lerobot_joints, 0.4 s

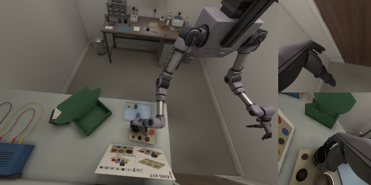R joints 18 19 59 -18 -87 129, 447 -563 60, 21 -12 -97, -63 -77 -4, 56, tips 15 10 124, 24 81 126, 5 82 126, -12 43 56, -28 40 51. L joints 12 16 80 -3 -52 36, 573 430 109, 16 -4 -99, -85 -51 -11, 96, tips 15 12 123, 26 -105 124, 5 -106 125, -16 -106 122, -40 -102 103. Torso joints 739. Base. Camera 620 -614 938, -50 11 -86, 10 99 7
{"right_j1.pos": 18.4, "right_j2.pos": 19.2, "right_j3.pos": 58.6, "right_j4.pos": -17.7, "right_j5.pos": -87.1, "right_j6.pos": 129.0, "right_grip.pos": 59, "right_thumb_x.pos": 14.9, "right_thumb_y.pos": 10.3, "right_thumb_z.pos": 124.0, "right_index_x.pos": 23.6, "right_index_y.pos": 81.0, "right_index_z.pos": 125.6, "right_middle_x.pos": 5.0, "right_middle_y.pos": 82.4, "right_middle_z.pos": 125.5, "right_ring_x.pos": -11.8, "right_ring_y.pos": 43.1, "right_ring_z.pos": 55.5, "right_little_x.pos": -27.8, "right_little_y.pos": 40.4, "right_little_z.pos": 51.1, "left_j1.pos": 12.4, "left_j2.pos": 15.6, "left_j3.pos": 79.8, "left_j4.pos": -2.6, "left_j5.pos": -51.8, "left_j6.pos": 35.8, "left_grip.pos": 100, "left_thumb_x.pos": 15.0, "left_thumb_y.pos": 12.0, "left_thumb_z.pos": 123.1, "left_index_x.pos": 25.9, "left_index_y.pos": -105.4, "left_index_z.pos": 124.4, "left_middle_x.pos": 5.0, "left_middle_y.pos": -106.2, "left_middle_z.pos": 125.3, "left_ring_x.pos": -16.1, "left_ring_y.pos": -106.4, "left_ring_z.pos": 121.7, "left_little_x.pos": -39.7, "left_little_y.pos": -102.0, "left_little_z.pos": 103.2, "t1.pos": 739.0, "forward.pos": 0.0, "left.pos": 0.0, "turn_left.pos": 0.0}

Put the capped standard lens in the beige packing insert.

{"right_j1.pos": 22.1, "right_j2.pos": 21.3, "right_j3.pos": 55.7, "right_j4.pos": -10.0, "right_j5.pos": -91.0, "right_j6.pos": 122.7, "right_grip.pos": 43, "right_thumb_x.pos": 16.5, "right_thumb_y.pos": 26.6, "right_thumb_z.pos": 122.7, "right_index_x.pos": 22.7, "right_index_y.pos": 74.0, "right_index_z.pos": 125.5, "right_middle_x.pos": 5.0, "right_middle_y.pos": 73.8, "right_middle_z.pos": 124.1, "right_ring_x.pos": -11.7, "right_ring_y.pos": 43.2, "right_ring_z.pos": 55.6, "right_little_x.pos": -27.6, "right_little_y.pos": 40.5, "right_little_z.pos": 51.1, "left_j1.pos": 12.3, "left_j2.pos": 15.6, "left_j3.pos": 79.8, "left_j4.pos": -2.6, "left_j5.pos": -51.8, "left_j6.pos": 35.8, "left_grip.pos": 100, "left_thumb_x.pos": 15.0, "left_thumb_y.pos": 11.9, "left_thumb_z.pos": 123.1, "left_index_x.pos": 25.9, "left_index_y.pos": -105.4, "left_index_z.pos": 124.4, "left_middle_x.pos": 5.0, "left_middle_y.pos": -106.2, "left_middle_z.pos": 125.3, "left_ring_x.pos": -16.1, "left_ring_y.pos": -106.4, "left_ring_z.pos": 121.7, "left_little_x.pos": -39.7, "left_little_y.pos": -102.0, "left_little_z.pos": 103.2, "t1.pos": 739.0, "forward.pos": -0.1, "left.pos": -0.1, "turn_left.pos": 0.0}
